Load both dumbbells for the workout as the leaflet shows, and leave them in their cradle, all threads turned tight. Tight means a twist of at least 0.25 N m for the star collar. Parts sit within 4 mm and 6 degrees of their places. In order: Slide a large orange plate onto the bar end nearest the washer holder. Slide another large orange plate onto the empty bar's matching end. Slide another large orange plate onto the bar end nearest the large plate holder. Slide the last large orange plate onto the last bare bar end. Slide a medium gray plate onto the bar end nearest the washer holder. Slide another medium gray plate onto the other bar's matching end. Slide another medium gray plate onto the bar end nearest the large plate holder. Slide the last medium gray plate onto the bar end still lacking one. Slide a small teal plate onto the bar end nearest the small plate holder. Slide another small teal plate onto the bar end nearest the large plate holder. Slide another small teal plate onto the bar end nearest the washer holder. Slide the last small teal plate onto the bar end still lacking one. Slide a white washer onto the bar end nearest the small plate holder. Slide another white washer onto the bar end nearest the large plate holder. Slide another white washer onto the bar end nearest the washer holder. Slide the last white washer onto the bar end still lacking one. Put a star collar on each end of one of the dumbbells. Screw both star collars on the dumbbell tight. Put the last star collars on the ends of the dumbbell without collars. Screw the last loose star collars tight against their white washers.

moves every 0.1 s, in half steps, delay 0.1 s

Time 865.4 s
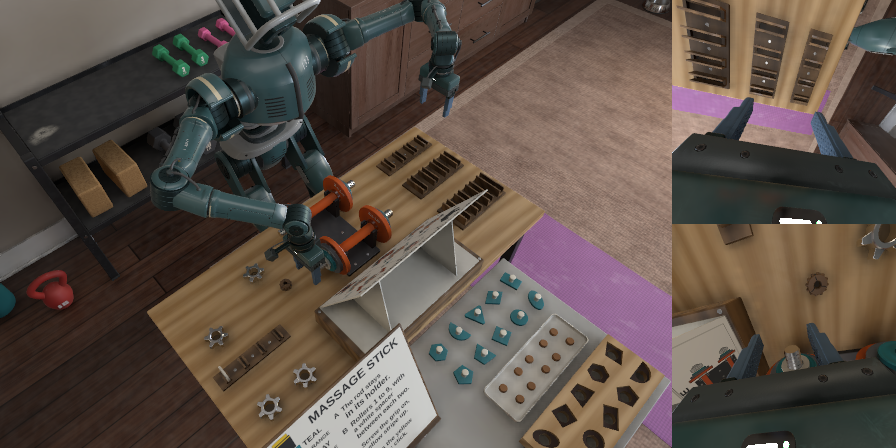C552 R473778419507599492433511574061e398707438 L570741546500600500433500574080e565700620

R413510398498500498500
R415516398498500498500
R413516398496500498500
R411516396496500498500e478506506
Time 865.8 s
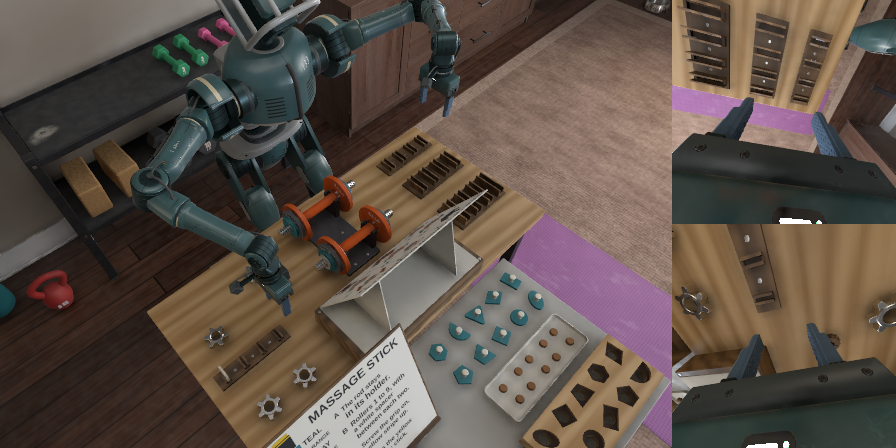C552 R455781397509599491433513573061e387711441 L570741546500600500433500574080e565700620

R413514396496500498500
R415512398496500498500
R413514398496500498500
R417514400
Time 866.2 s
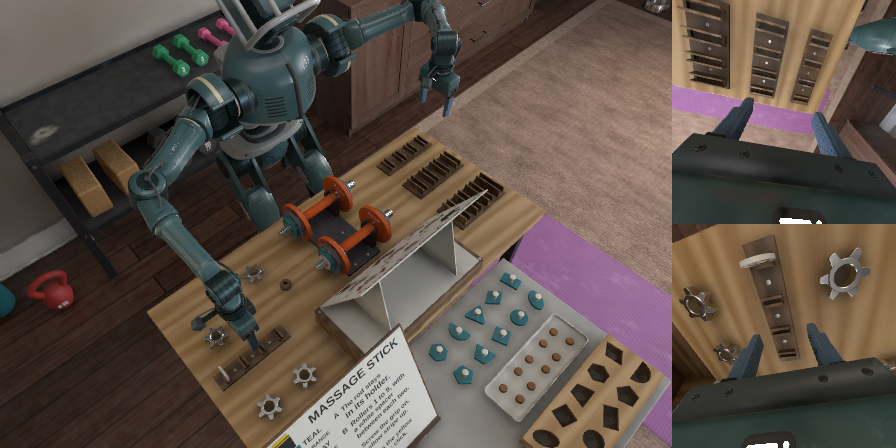C552 R436784374511599488434516573061e387713440 L570741546500600500433500574080e565700620

R434512416498498498500
R452508440
R474504468
R494502488
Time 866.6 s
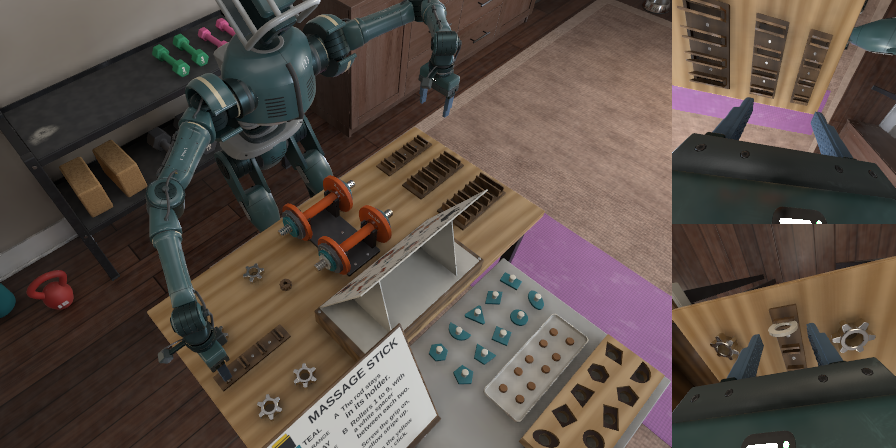C552 R425786360512599488433517572061e397718438 L570741546500600500433500574080e565700620

hold
hold
R502522498
R504544494500502500500
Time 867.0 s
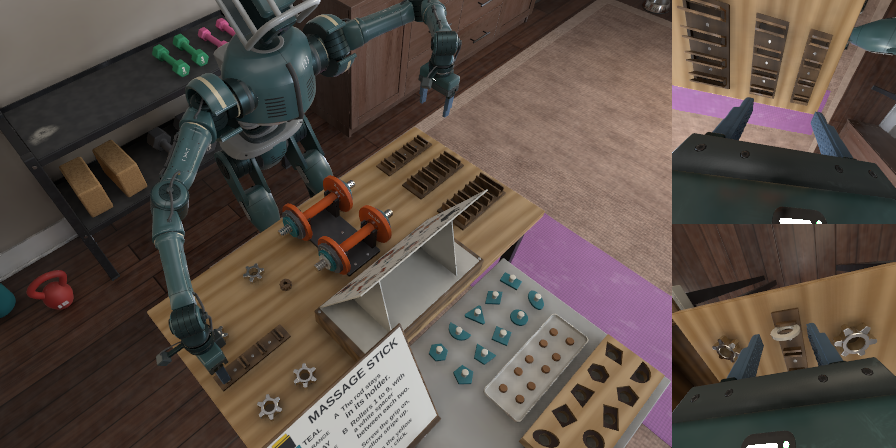C552 R425787360512599487433517572061e399719438 L570741546500600500433500574080e565700620

R506552492
R506542492
R504524496
hold
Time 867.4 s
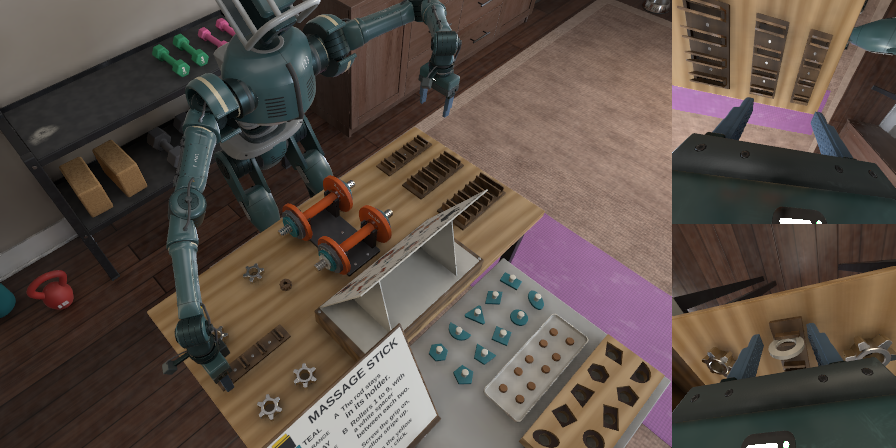C552 R427796359512599487434517573061e408726438 L570741546500600500433500574080e565700620

hold
R500498500498500500460
R500500500500500500460
R498500500500500500460
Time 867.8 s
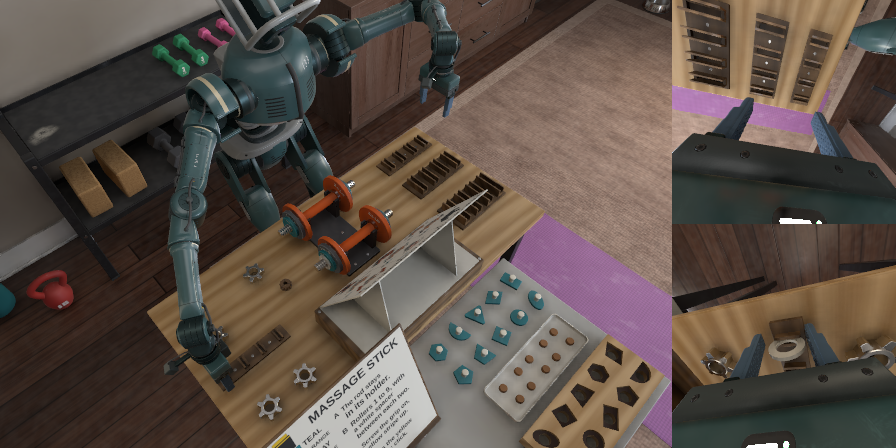C552 R427796359512598487434518573051e406726438 L570741546500600500433500574080e565700620

R502500500500500500460
R500500500500500500490
R500500500500500500490
R500500500500500500490
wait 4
R500478502
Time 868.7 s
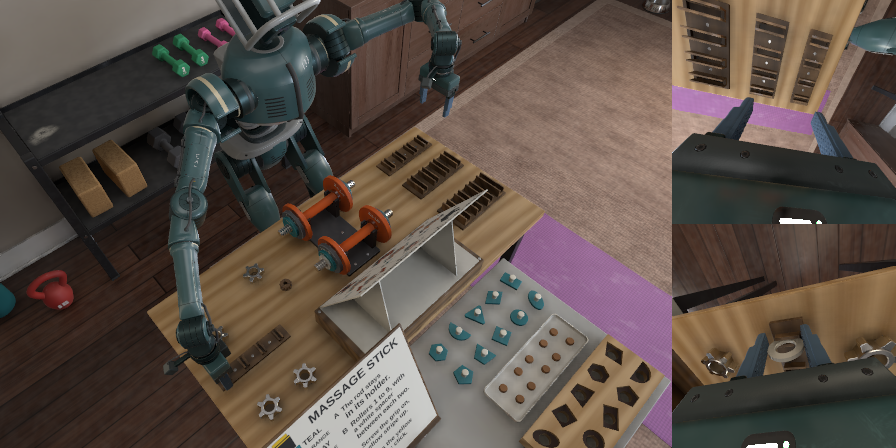C552 R427796359512598487434517573045e407726438 L570741546500600500433500574080e565700620

R502458506
R506458526
R512474546
R516484562502500502500
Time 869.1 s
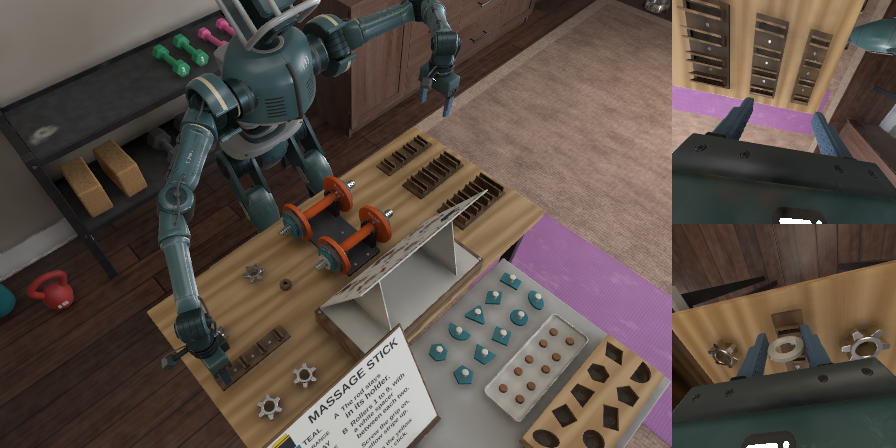C552 R427789362511598487434517573045e393718439 L570741546500600500433500574080e565700620

R522488582506500504500
R527492598508500504500e440474520 Le500500500
R531494612508500506500
R533496622510500508500
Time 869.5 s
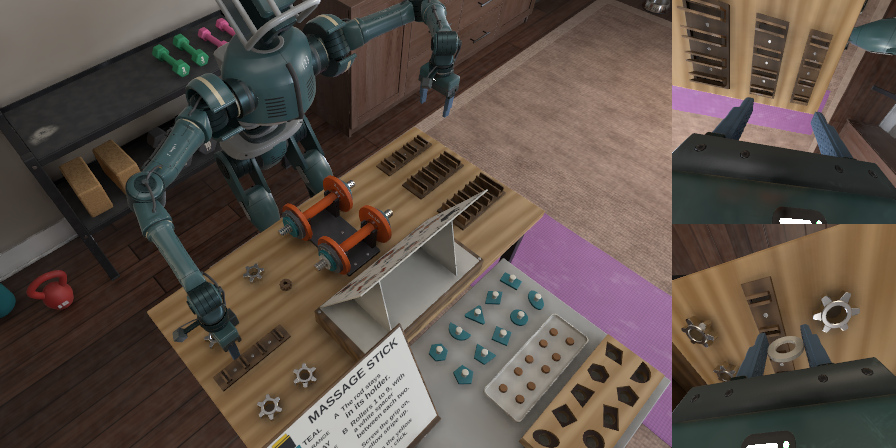C552 R432787381509599490434513574045e379713443 L570741546500600500433500574080e565700620

R535496624510500508500
R535496626510498508500
R533496626510498508500
R533496628510500508500
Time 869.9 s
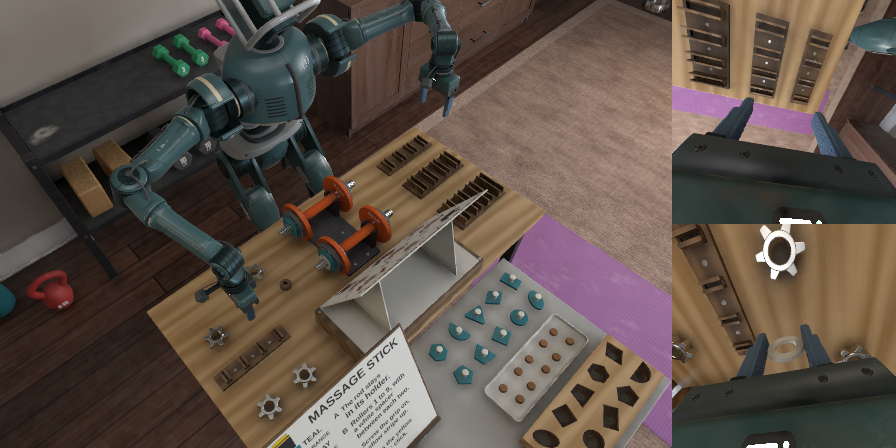C552 R438786404503600495433506574045e374712446 L570741546500600500433500574080e565700620

R535496624510500508500e506492498
R535496624512500508500e522492490
R537494628510500508500e530494486
R533496624508500506500e532494486
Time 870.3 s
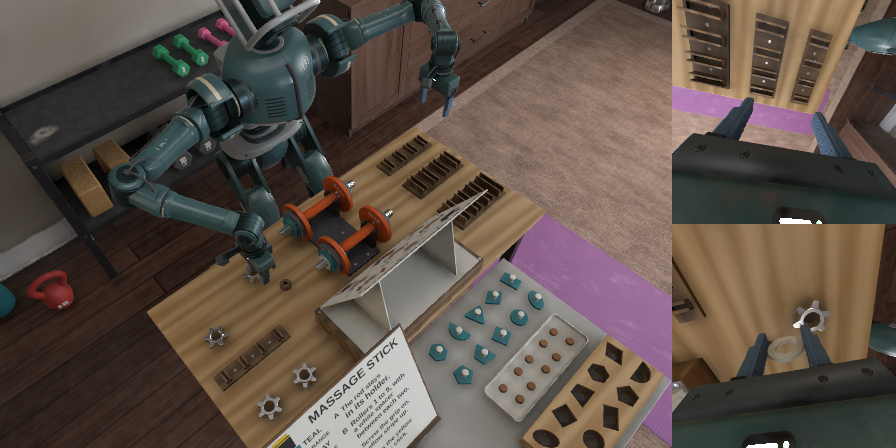C552 R446785434497600503433496574045e376711445 L570741546500600500433500574080e565700620

R529498604506500504500
R524498578
R516498546
hold
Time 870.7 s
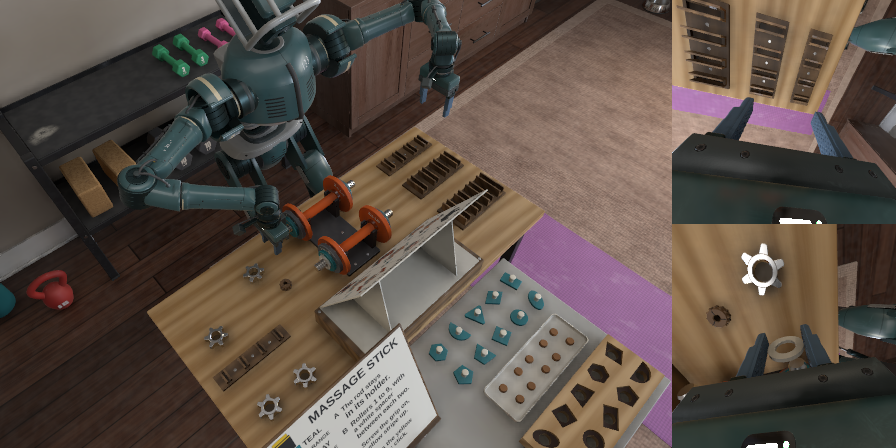C552 R451784453494600505433492574045e381710443 L570741546500600500433500574080e565700620

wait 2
R500500500
hold
R502500502
R506500506
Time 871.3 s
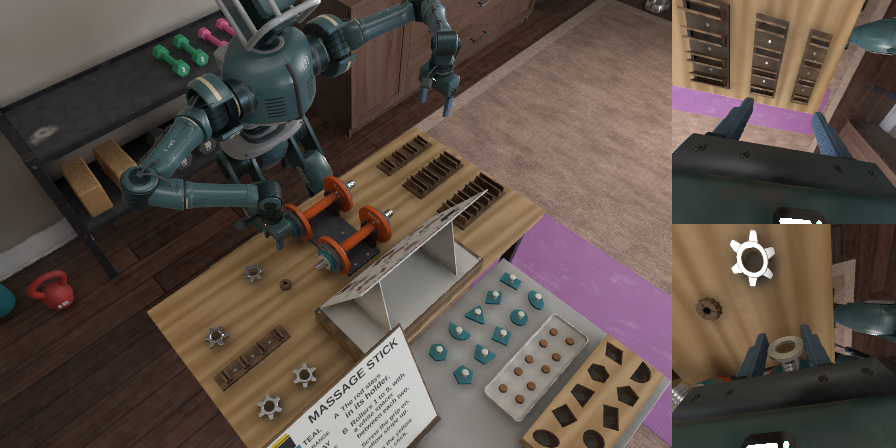C552 R452784456494600506433492574045e382710442 L570741546500600500433500574080e565700620

R510500508
R510500508
R510500508
R510500510
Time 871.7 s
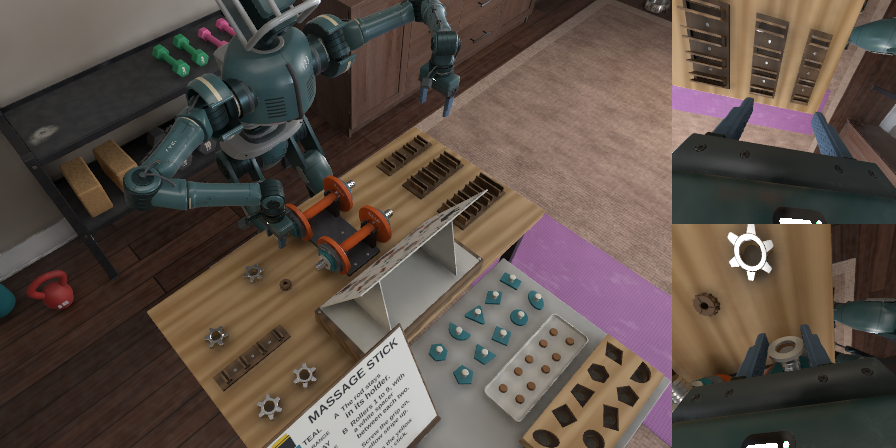C552 R453784457494600506433492574045e384710441 L570741546500600500433500574080e565700620

R518500516
R528500524
R530500526
R526500522
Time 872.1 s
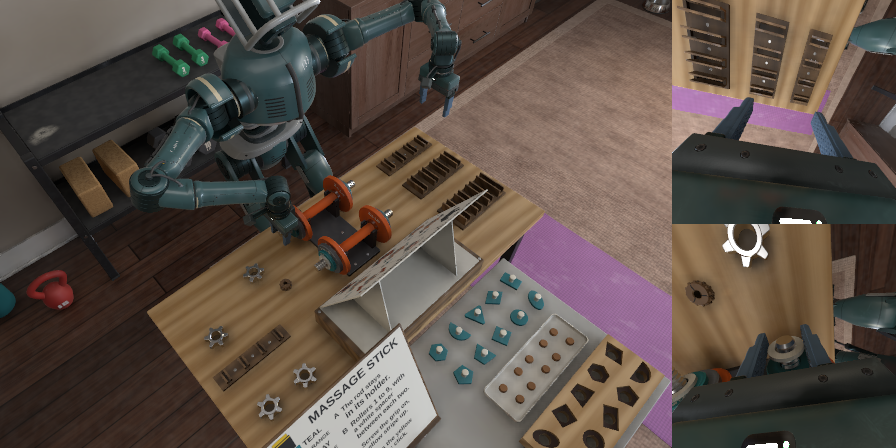C552 R458784461494600506433491574045e391710439 L570741546500600500433500574080e565700620

R516500514
R506500504500500500513
hold
hold
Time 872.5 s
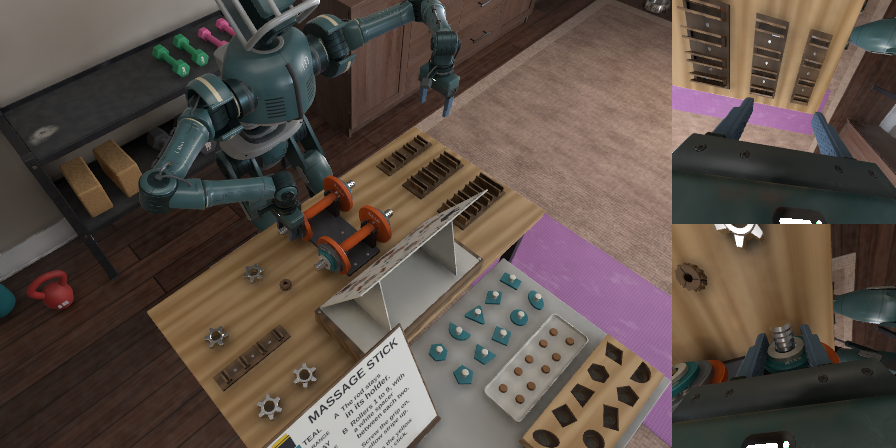C552 R460784463494600506433491574048e394710439 L570741546500600500433500574080e565700620

hold
hold
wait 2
R494482496
R486462488
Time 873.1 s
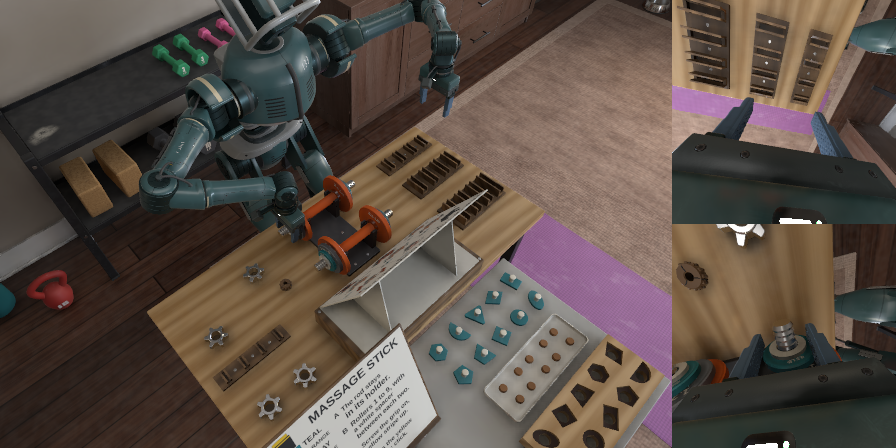C552 R460784463494600506433491574057e394710439 L570741546500600500433500574080e565700620

R476452478e460480512
R470456476e458480514
R478472484e470492510
hold
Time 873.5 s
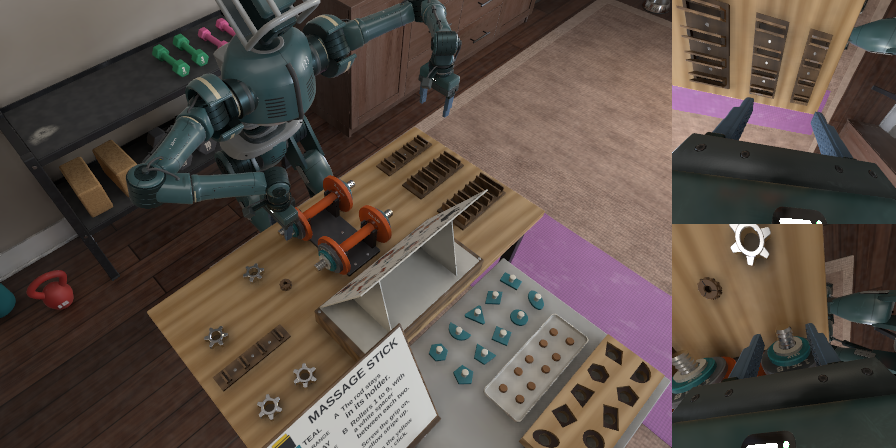C552 R456776459494600506433492574058e387706441 L570741546500600500433500574080e565700620

hold
hold
hold
hold
B500498500
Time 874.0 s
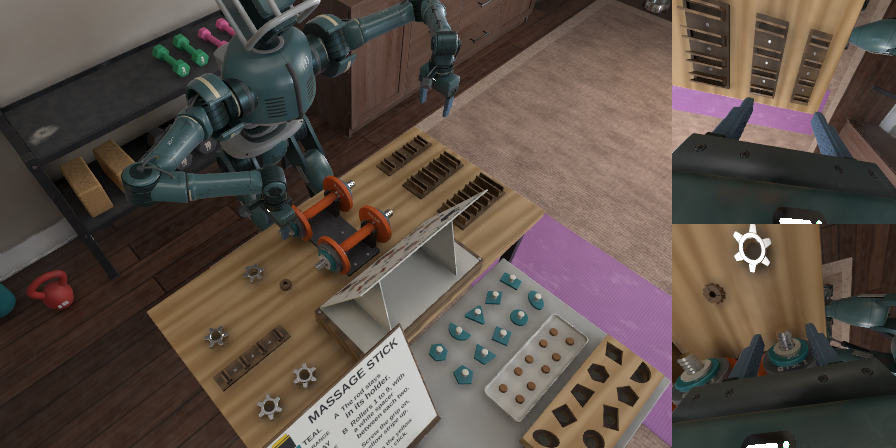C552 R455774459494600506433491574058e385706442 L570741546500600500433500574080e565700620

B501495500
R500500498 B502491500
B503486500
B503482500
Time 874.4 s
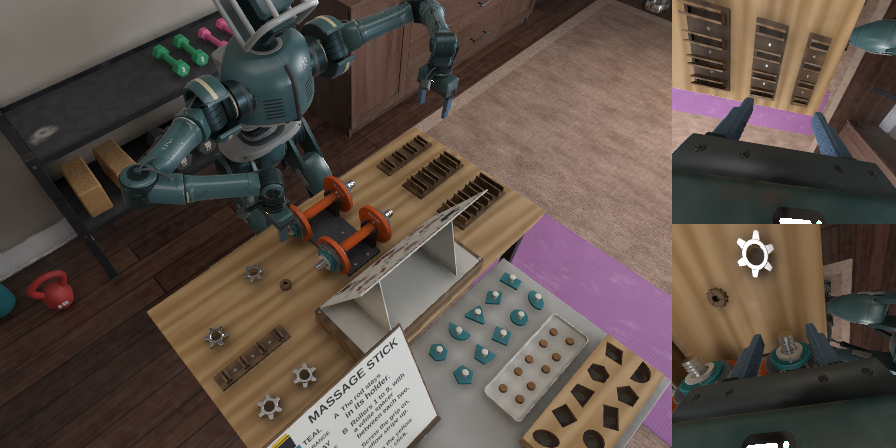C552 R453774456494600506433491574058e384706440 L569741544500600500433500574080e564700618

B504479500
B504476500
B505473500
B505470500
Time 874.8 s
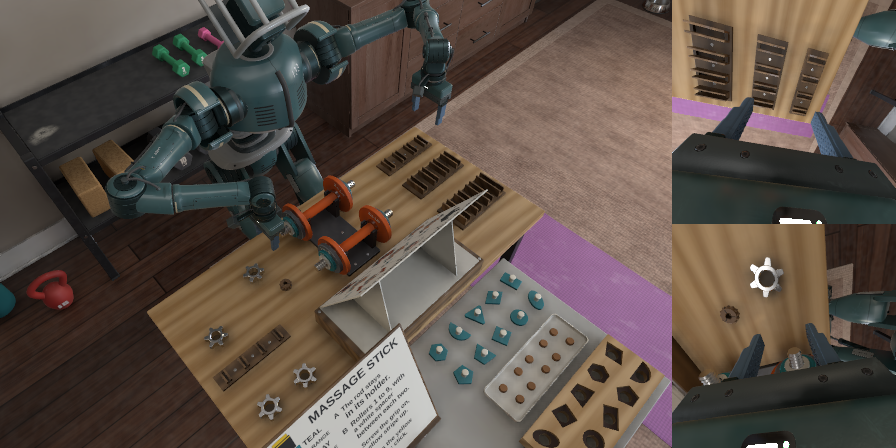C552 R447774449494600506433491574058e379706433 L563741536500600500433500574080e559700611

B506468500
B506466500
B507464500
B507463500
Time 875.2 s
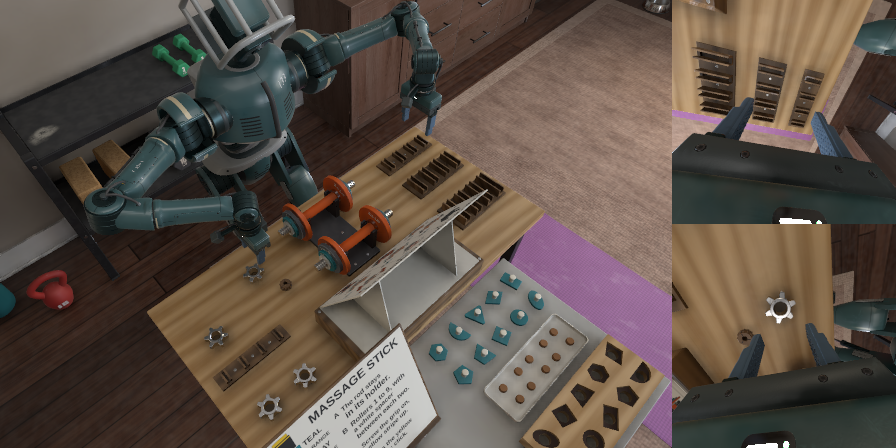C552 R437774436494600506433491574058e368706418 L553741523500600500433500574080e548700597

B507462500
B507462500
B507461500
B507461500
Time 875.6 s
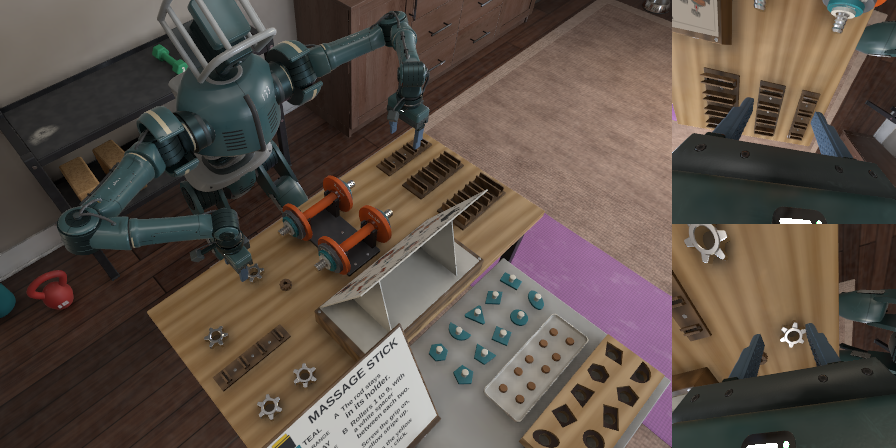C552 R429774424494600506433491574058e360706408 L544741511500600500433500574080e540700587

B506462500
B506464500
B506466500
B506467500
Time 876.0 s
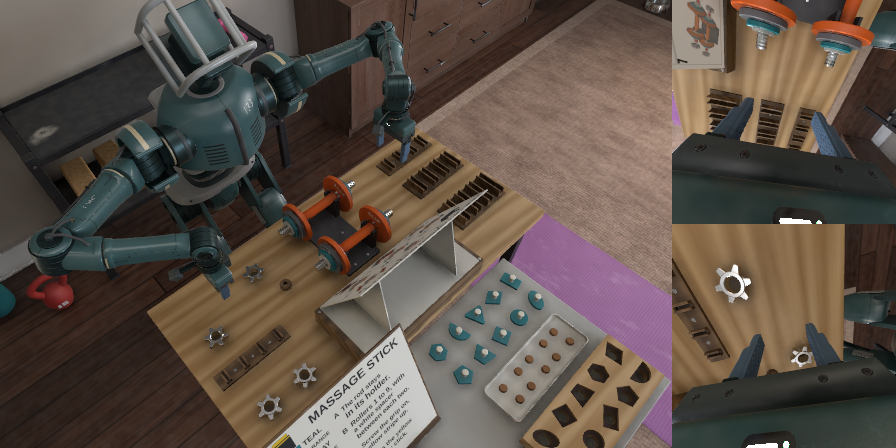C552 R417774410494600506433491574058e348706392 L533741497500600500433500574080e528700570

B506470500
B505473500
B504476500
B504479500
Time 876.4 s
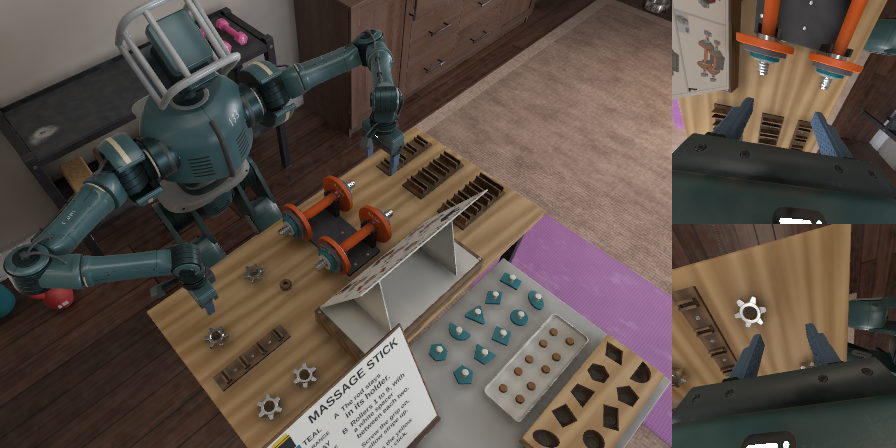C552 R411774401494600506433491574058e342706385 L526741488500600500433500574080e522700563

B503482500
B502486500
B502490500
B501494500
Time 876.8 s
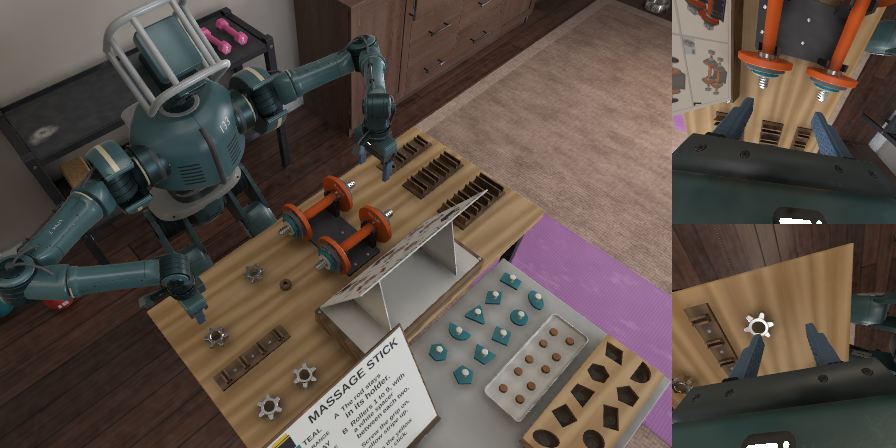C552 R406774394494600506433491574058e336706377 L521741482500600500433500574080e517700556

hold
hold
hold
hold
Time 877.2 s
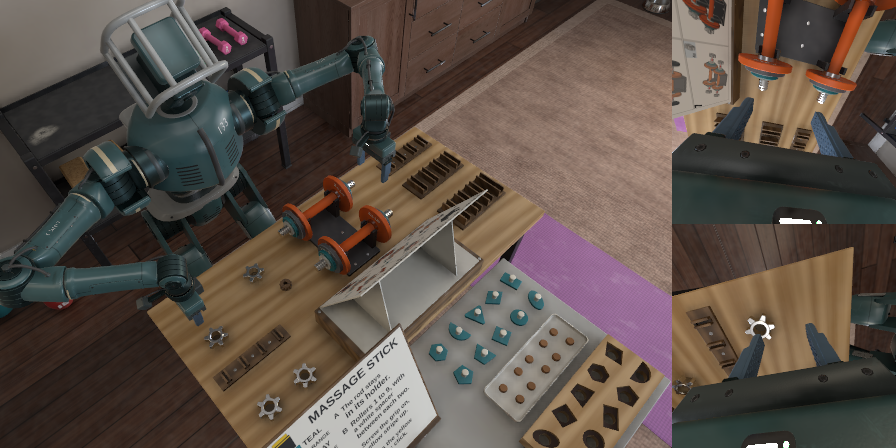C552 R406774394494600506433491574058e336706377 L521741482500600500433500574080e516700555

hold
R504502496500500500522 L496502498
R522506478500494500500 L476512488500496500500
R544514454500486498500 L450524474500492500500
R568522430500466496500 L424536458500476500500
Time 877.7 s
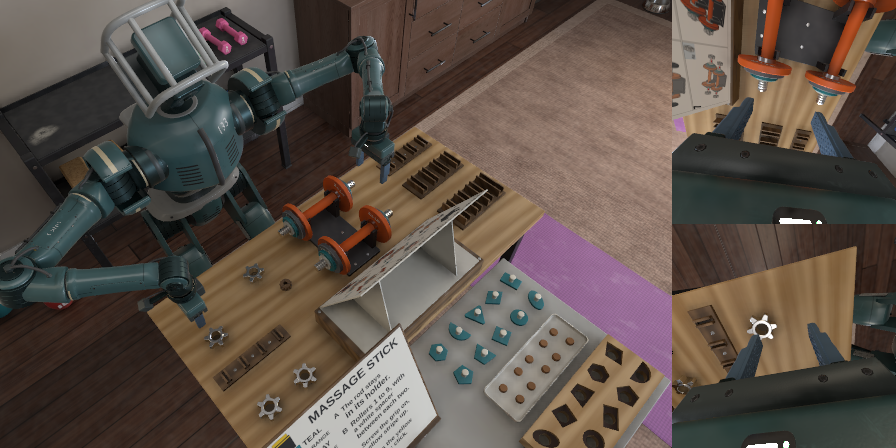C552 R409775391494600506431492572072e340706376 L517743480500600500431500573080e517700553

R582526416500444494500 L406544448500458500500
R590528408500430492500e584508488 L396550447500444502500e514480428
R589530406500426492500e588510492 L396550447500434502500e510474416
R589528406500426494500 L400548449500430500500
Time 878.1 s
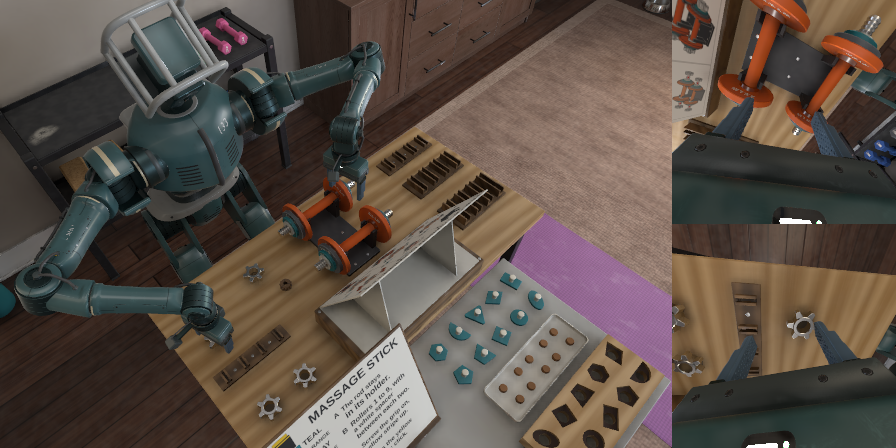C552 R427781373496600504407495537080e358708373 L497753469500600501411500546080e520696538

R590528408498428494500 L400548449500430500500
R588528410498432494500 L402546449498430500500
R586526412498436494500 L402546449498430502500
R574522424498454494500 L402548449498430502500e475494382
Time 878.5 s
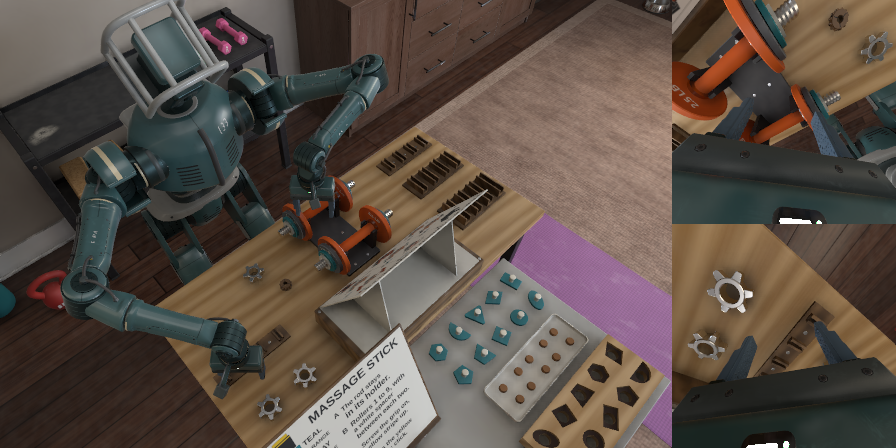C552 R446787353498600502401498486080e379715375 L476763458501600501400501496080e519694514

R556518442498476496500 L402548449500430502500
R534510466498490498500 L398548447500428500500
L400548445498430500500
L400556447498438500500
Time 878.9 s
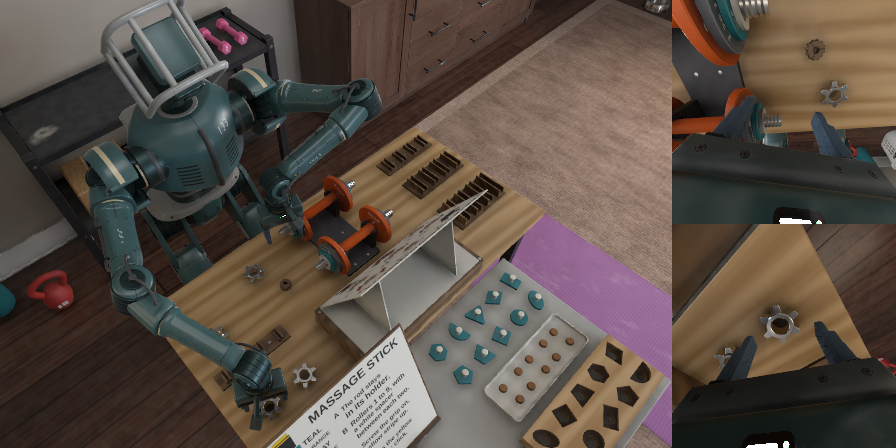C552 R456790343500600501405500470080e391720379 L457772448500600501412501453080e512694494

L406564450498448502500e429534398
L430566462498466502500
L458558476498484500500
L480536488
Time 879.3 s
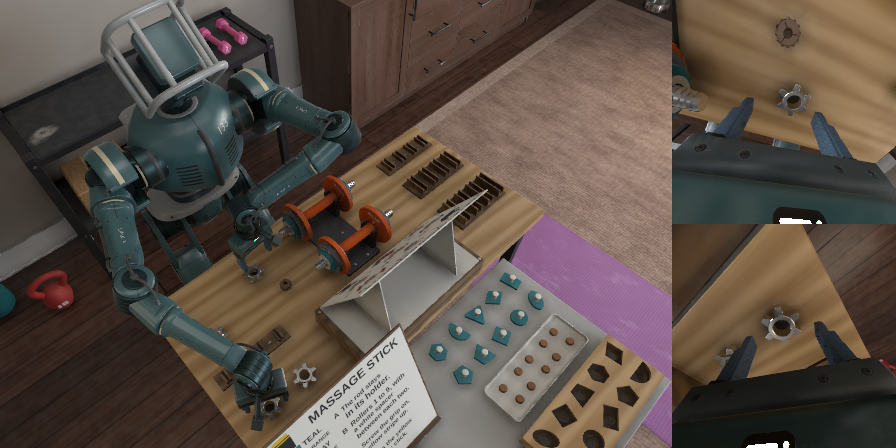C552 R456790343500600500405500470080e391720379 L437786438500600500436500423080e497703471

L494512494
hold
L502500500
R500502500 L502502500
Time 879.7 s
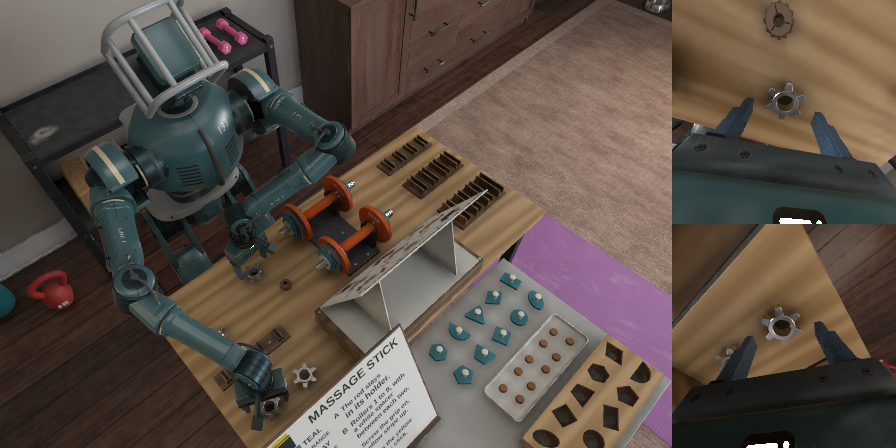C552 R456790343500600500405500470080e391720379 L436789437500600500437500422080e496704470

R502516500500506500500 L500520500
R502536500500510500500 L498540498
R502544500500508500500 L496546498
R502540500 L496542498
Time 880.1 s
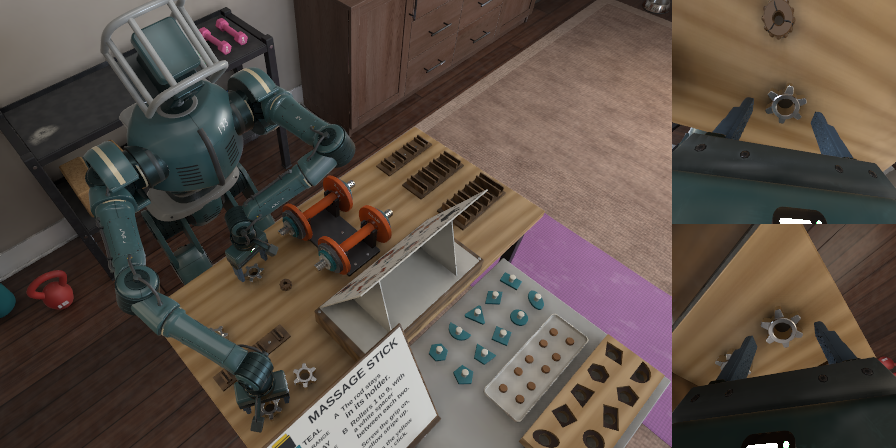C552 R456793343500600500404500474080e392722380 L436794437500600500437500422080e496707469

R502524500 L498528498
hold
L500500500
R500500500500500500460 L500498500500500502460
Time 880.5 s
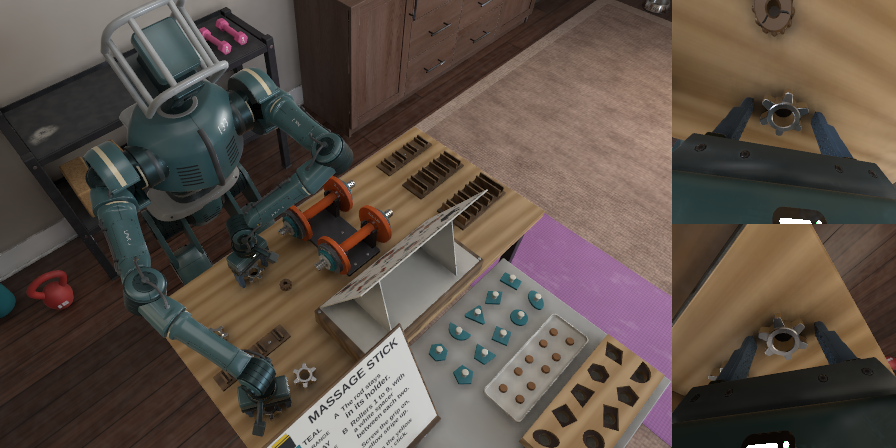C552 R456799343500600500403500475080e394725381 L435800437500600500437500422080e495711468

R500500500500500500460 L500500500502500502460
R500500500500500500460 L500500500502500500460
R500500500500500500460 L500500500500500500460
R500500500500500500460 L500500500498500500460
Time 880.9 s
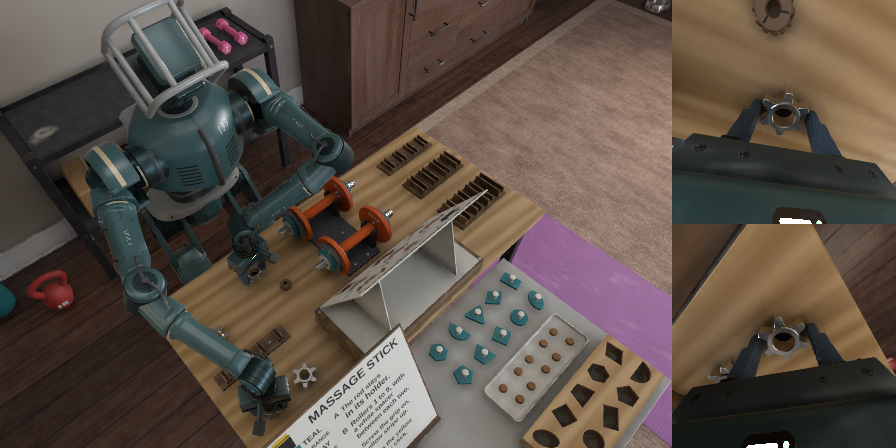C552 R456799343500600500403500475056e394725381 L435800437500600501437500422056e495711468

R500500500500500500490 L500500500500500500490
R500500500500500500490 L500500500500500500490
R500500500500500500490 L500500500500500500490
hold
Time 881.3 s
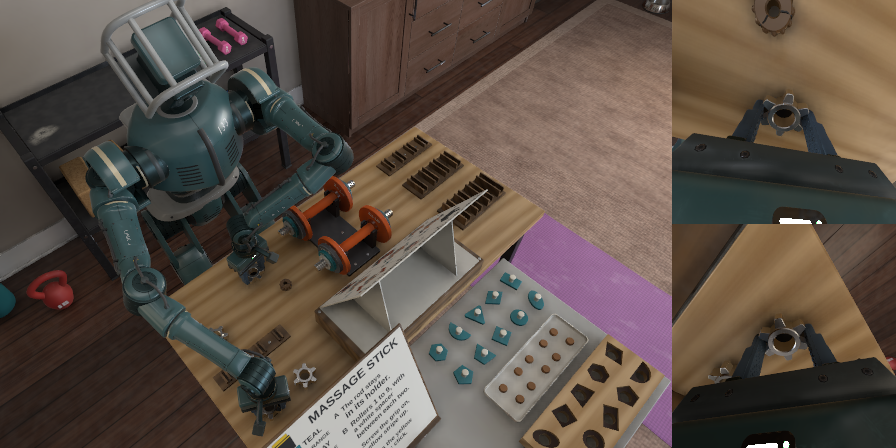C552 R456799343500600500403500475052e394725381 L435800437500600500437500423053e495711468

hold
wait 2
R498478506 L502468500500498500500e508476508
R492456514504498494500 L506436500498490504500e518456520
R482450530518492478500 L516412502490472512500e540448546
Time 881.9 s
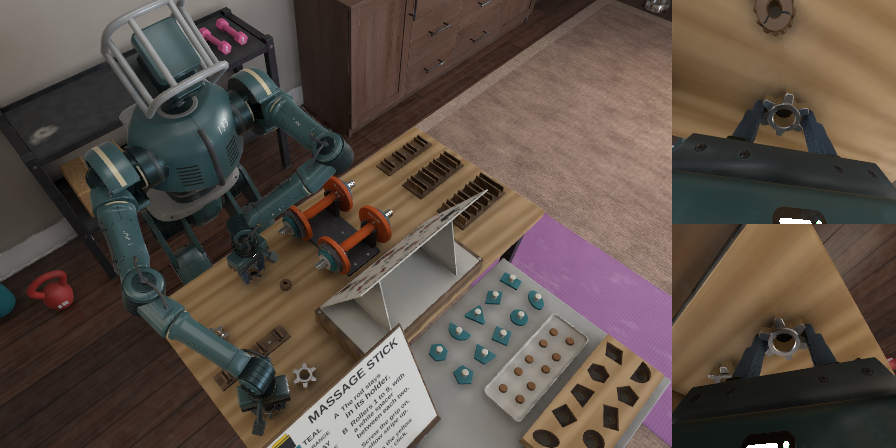C552 R456798343500600500403500475052e393724380 L436797437500600500437500422052e495709469

R476458548534488462500 L526408506486452520500
R474466556540486452500 L536422508484440528500
R476470558542484448500 L540442508486438532500
R476472556542484444500 L542458508488440536500
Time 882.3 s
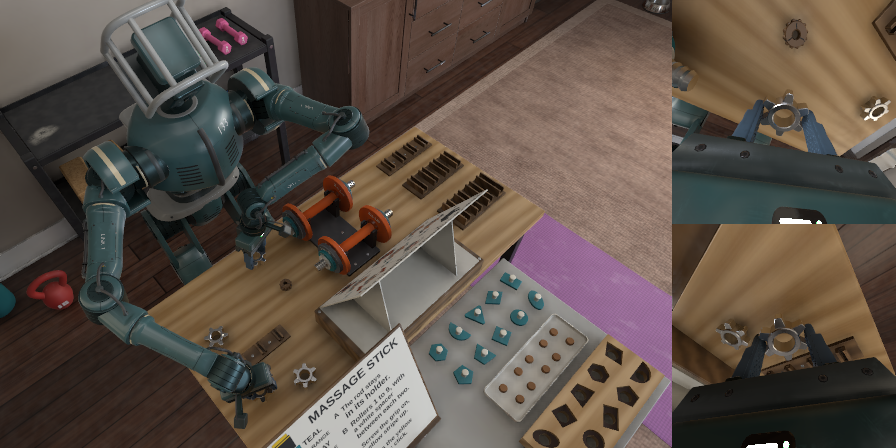C552 R451788354527593524411534470052e367724373 L442778438485598487471483406052e511701488

R476470554540486442500 L544466508492440538500e555512610
R474470554538488442500 L546472512496442540500
R474470550534488444500 L546474512498444540500
R478476538528492454500 L540482508498456534500
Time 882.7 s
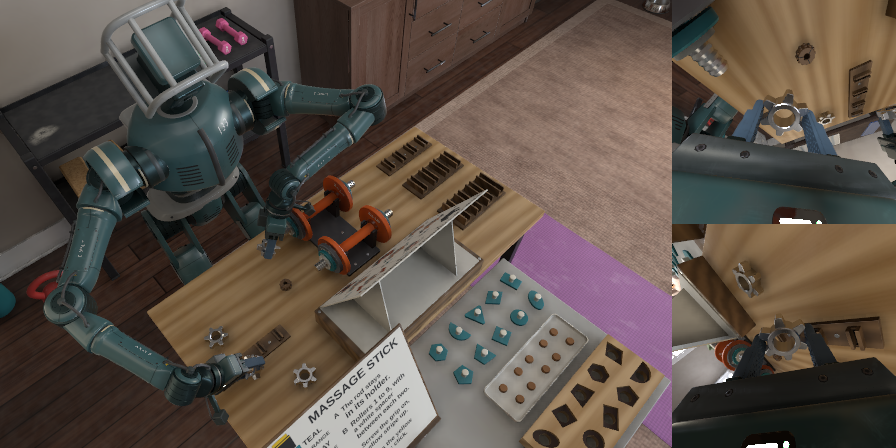C552 R446782365557564551436574478052e349733376 L452771440467590471521477405052e521705512

R484482528520494466500 L530488506500470526500
R488486524516496472500e476546520 L524490506502476522500
R490486524516496474500e480572532 L524490504500476522500
R486486524516496472500e486590542 L524490506500476522500
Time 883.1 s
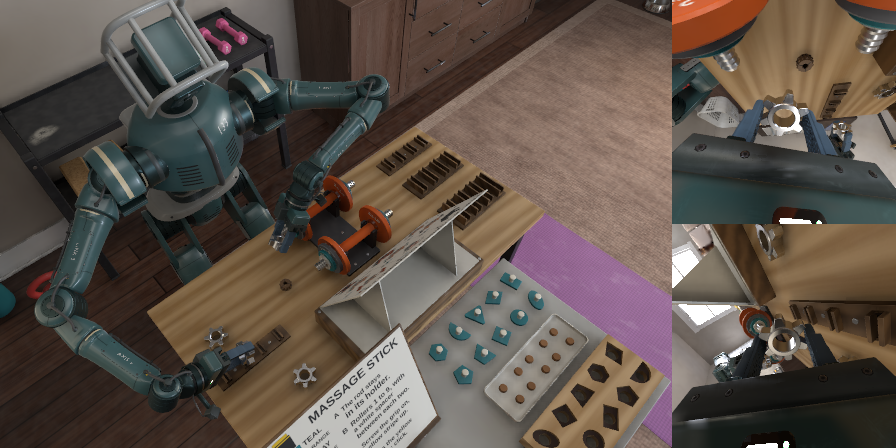C552 R442778371568540562458590487052e343743380 L458768441458582462547484413052e522709525

R484484526516498470500e492596552 L526488506502476524500
R482482526516498470500e500594560 L526488508504476528500
R482480526518498468500e510590564 L528488508504476528500
R476480530516500472500e502574560 L536486508506470536500
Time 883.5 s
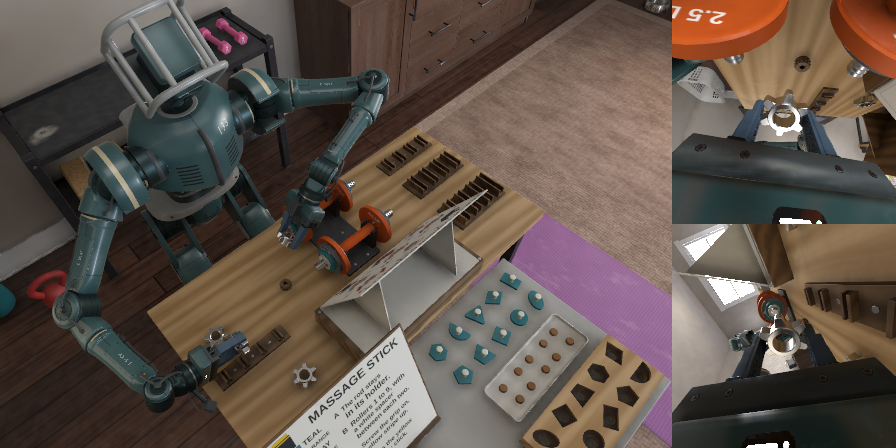C552 R439775376572520566476597497052e342758389 L463766443451575456562494422052e522712533

R470478538514500476500e484552554 L546480510510462548500
R476480530508500484500e482528536 L552478514512460556500
R490490514 L554476514514462560500
L554476514516466562500
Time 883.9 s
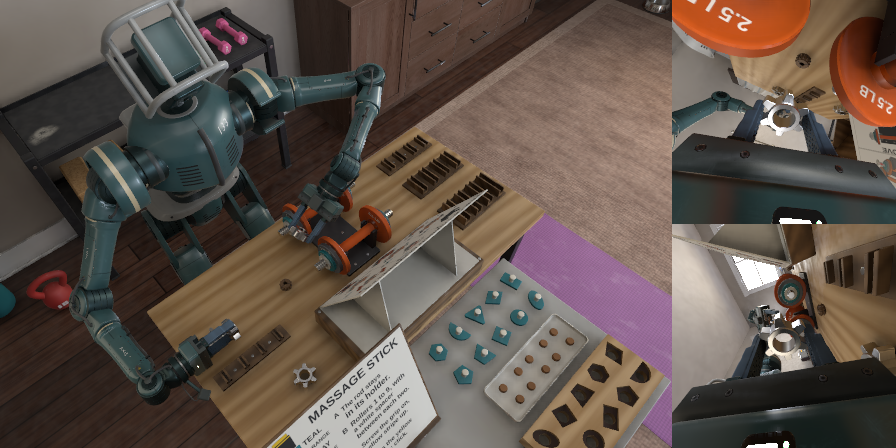C552 R433771383574501567494600506052e340770401 L473762445440558445578528444052e519718550

L554476514518470562500
L554476516520472564500
L554476516520476564500
L550478514518480560500
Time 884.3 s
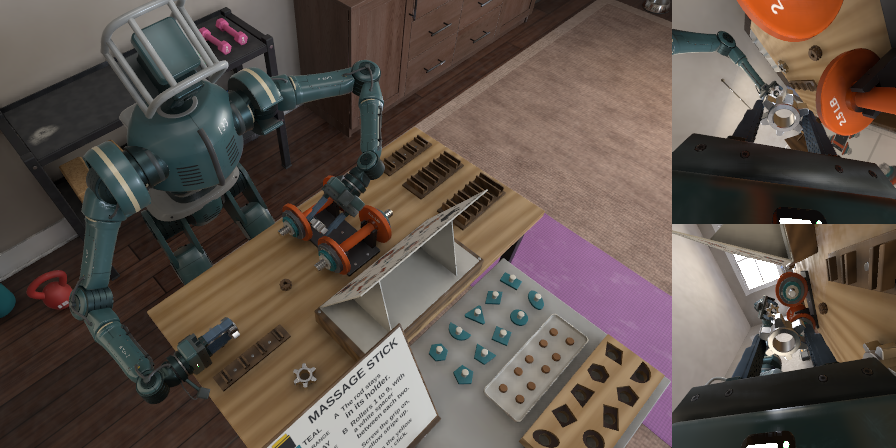C552 R433771383574501567494600506052e340770401 L485757449431535437565569467052e517721557

L542480510516486552500e492528512
L536482510514490546500e490546508
L546480514516494548500e486562506
L560474518518494550500e484564502
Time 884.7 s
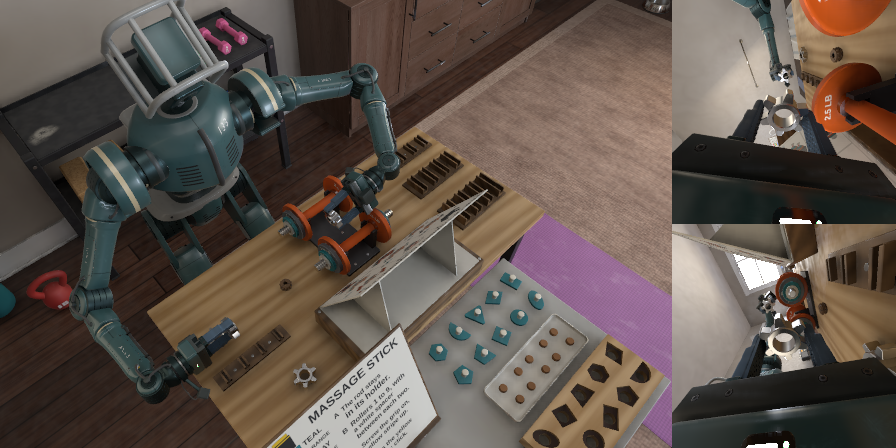C552 R433771383574501567494600506052e340770401 L495752451427516433536592483052e515729559

L570474520516496548500e486556496
R498500500 L568476520510498534500e492538492
L556480516506500518500e498520490
L532486508502500508500
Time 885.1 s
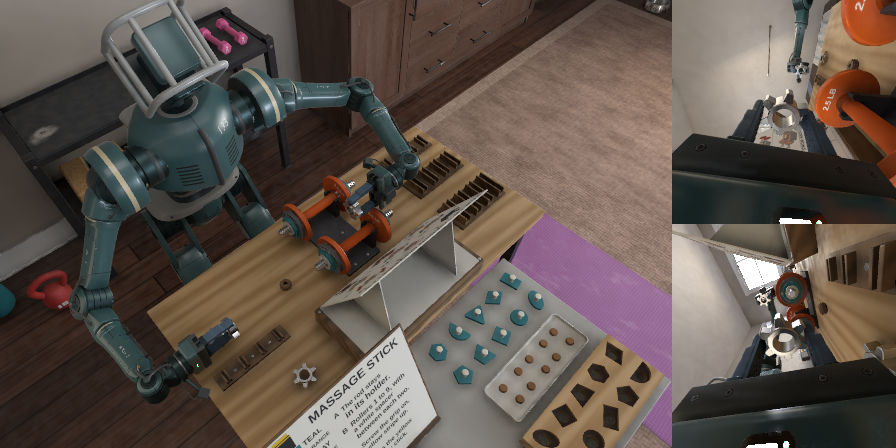C552 R433771383574501567494600506052e340770401 L507748455426502433509599493052e513737558

hold
hold
hold
hold
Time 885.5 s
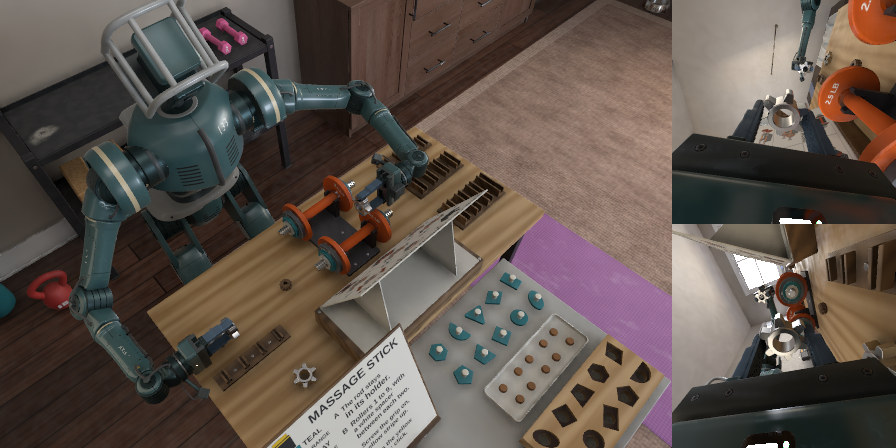C552 R433771383574501567494600506052e340770401 L511746456426500433506600494052e513738557

hold
hold
L500498498
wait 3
B500501500
B500504500
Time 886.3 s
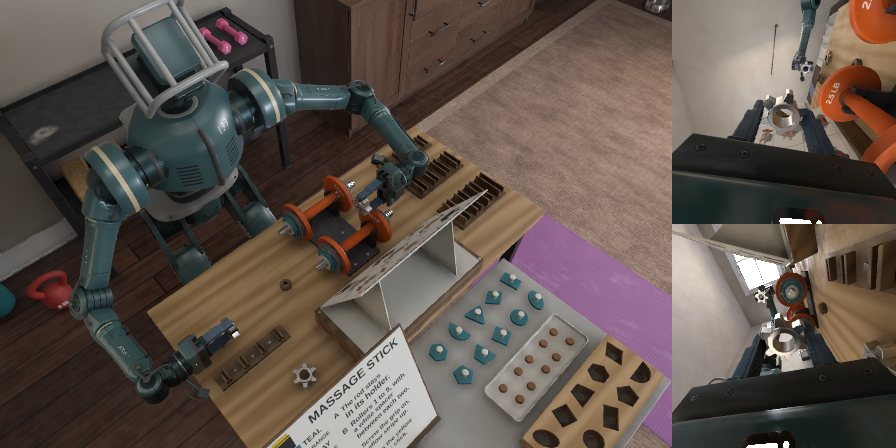C552 R433771383574501567494600506052e340770401 L512746456426500433506600494052e513738557

B500508500
B500513500
L500500502 B499519500
B499524500
